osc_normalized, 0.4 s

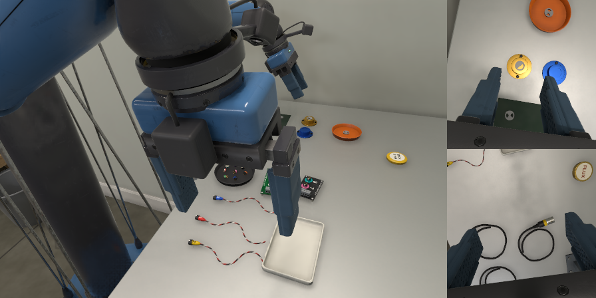R 485 -110 264, 8 11 -99, 99 11 9, 94. L 347 488 101, 50 7 -86, 14 -99 0, 46. Base. Camera 597 -280 469, -46 68 -57, 85 51 -8

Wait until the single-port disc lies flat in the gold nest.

[0.000, 0.000, 0.000, 0.000, 0.000, 0.000, -1.00, -0.089, -0.012, 0.087, 0.016, -0.102, 0.000, 0.03, 0.000, 0.000, 0.000]
